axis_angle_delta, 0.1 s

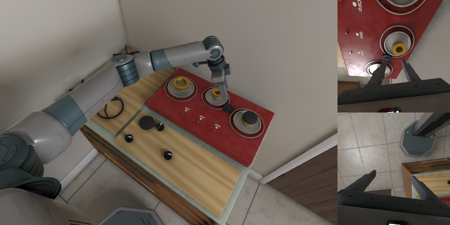R 360 -357 296, -1 0 -100, 0 100 0, 128. L 827 201 159, 29 -31 -90, 77 64 3, 58. Base. Camera 256 -64 827, 36 43 -83, 77 -64 0

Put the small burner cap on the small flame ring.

right position: 0.0 0.0 0.0
left position: 0.0 -2.2 -0.2; rotation: -0.28 -0.26 -0.92 11.9
base: 0.0 0.0 0.0
